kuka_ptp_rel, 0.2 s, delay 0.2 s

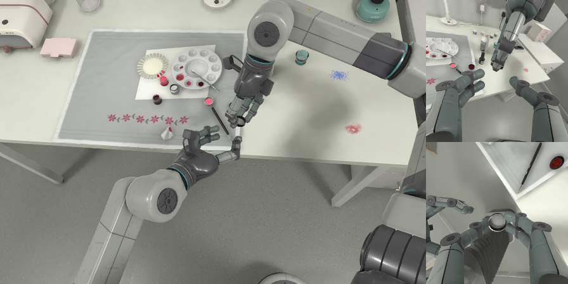R joints -17 82 41 103 -71 93 -70, 478 -425 198, 7 42 -91, -15 -89 -42, 25, tips 0 -21 145, 12 20 146, -12 21 146. L joints 92 -2 -84 75 -74 35 -107, 479 -360 209, -7 -88 -47, -96 -6 26, 43, tips 0 31 146, 12 -29 147, -12 -29 147. Torso joints 146. Camera 290 -124 855, 29 -30 -91, -85 -52 -10

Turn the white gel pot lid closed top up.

R: PTP_REL {A1 -4.77, A2 0.39, A3 4.74, A4 0.48, A5 0.73, A6 -0.32, A7 0.02}
R: GRIP(10.0)
L: PTP_REL {A1 -0.49, A2 -0.35, A3 0.48, A4 -0.45, A5 0.49, A6 0.35, A7 -1.95}
L: GRIP(43.6)
SET_torso({t1 -1.7})
